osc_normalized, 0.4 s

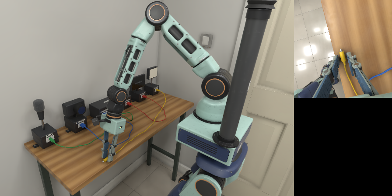R 339 321 26, -1 24 -97, 100 2 -1, 26. Base. Camera -203 752 622, 56 -72 -42, -77 -63 4

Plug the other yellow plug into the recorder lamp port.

[-0.001, -0.003, -0.017, 0.000, 0.000, 0.000, 0.63, 0.000, 0.000, 0.000]
